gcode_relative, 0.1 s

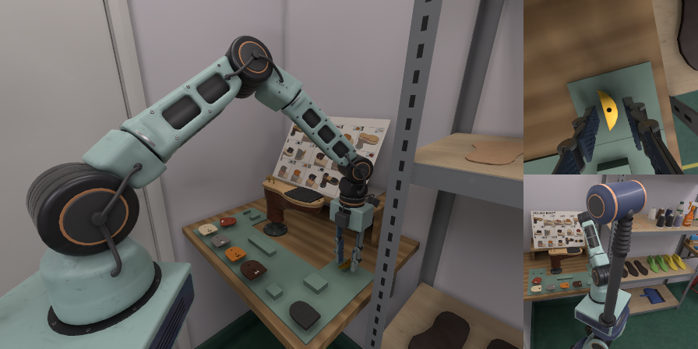R 352 -448 825, 0 -1 -100, -71 -70 1, 36. Base. Camera -234 -275 1284, 94 11 -32, 10 -99 -4

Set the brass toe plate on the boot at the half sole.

G91 G1 X-0.4 Y-0.2 Z0.0 A0.0 B0.0 C0.0 S9.9
